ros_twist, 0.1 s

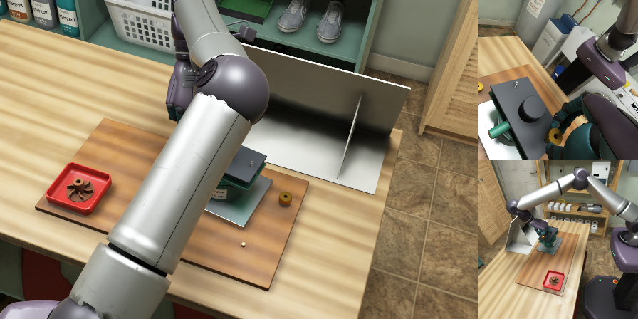R 558 -5 1036, 0 0 -100, -98 -20 0, 19, tips 15 29 124, 23 62 125, 7 62 125, -10 43 56, -22 42 51. Base. Camera -229 -196 1836, 67 9 -73, 20 -98 6

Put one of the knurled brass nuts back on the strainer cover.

twist: {linear: {x: -0.003, y: 0.010, z: -0.023}, angular: {x: 0.07, y: 0.05, z: 0.44}}
gripper: {position: 0.004}
thumb: {thumb_x: 0.000, thumb_y: 0.000, thumb_z: 0.000}
index: {index_x: 0.000, index_y: 0.000, index_z: 0.000}
middle: {middle_x: 0.000, middle_y: 0.000, middle_z: 0.000}
ring: {ring_x: 0.000, ring_y: 0.000, ring_z: 0.000}
little: {little_x: 0.000, little_y: 0.000, little_z: 0.000}
cmd_vel: {linear: {x: 0.000, y: 0.000}, angular: {z: 0.00}}
